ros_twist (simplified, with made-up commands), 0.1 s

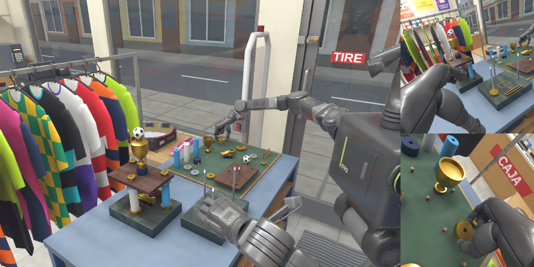R 393 -716 950, 0 0 -100, 99 -11 0, 20, tips 15 22 124, 14 72 125, 6 44 64, -9 41 57, -21 41 53. L 475 172 1138, -10 -56 -82, -64 67 -38, 96, tips 15 12 123, 21 -106 124, 4 -106 125, -13 -107 122, -28 -104 102. Base. Camera 563 691 1606, -3 -91 -40, -100 3 0

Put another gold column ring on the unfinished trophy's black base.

right_twist: {linear: {x: 0.018, y: 0.075, z: 0.209}, angular: {x: 0.00, y: 0.00, z: 0.04}}
right_gripper: {position: 0.005}
right_thumb: {thumb_x: 0.000, thumb_y: 0.000, thumb_z: 0.000}
right_index: {index_x: 0.000, index_y: 0.000, index_z: 0.000}
right_middle: {middle_x: 0.000, middle_y: 0.010, middle_z: -0.015}
right_ring: {ring_x: 0.000, ring_y: 0.000, ring_z: 0.000}
right_little: {little_x: -0.002, little_y: 0.004, little_z: -0.009}
left_twist: {linear: {x: 0.000, y: 0.000, z: 0.000}, angular: {x: 0.00, y: 0.00, z: 0.00}}
left_gripper: {position: 0.096}
left_thumb: {thumb_x: 0.000, thumb_y: 0.000, thumb_z: 0.000}
left_index: {index_x: 0.000, index_y: 0.000, index_z: 0.000}
left_middle: {middle_x: 0.000, middle_y: 0.000, middle_z: 0.000}
left_ring: {ring_x: 0.000, ring_y: 0.000, ring_z: 0.000}
left_little: {little_x: 0.000, little_y: 0.000, little_z: 0.000}
cmd_vel: {linear: {x: 0.000, y: 0.000}, angular: {z: 0.00}}
